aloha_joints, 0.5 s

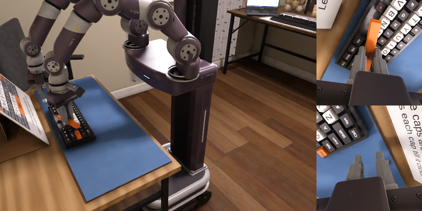R joints -1 44 14 82 -2 42 -69, 514 -185 830, -5 -3 -100, 95 -31 -3, 25. L joints -18 37 21 82 -1 39 -49, 489 51 838, 1 1 -100, -93 -38 -1, 15. Torso joints 647. Base. Camera 623 906 1399, -45 -71 -54, -84 54 -1
[-0.316, 0.652, 0.368, 1.438, -0.015, 0.677, -0.858, 0.16, -0.023, 0.761, 0.249, 1.439, -0.043, 0.738, -1.196, 0.27, 0.647, 0.000, 0.000, 0.000]

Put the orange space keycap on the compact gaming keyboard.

[-0.435, 0.824, 0.289, 1.232, -0.008, 0.781, -1.148, 0.13, 0.092, 0.832, 0.253, 1.377, -0.142, 0.720, -1.129, 0.27, 0.647, 0.000, 0.000, 0.000]
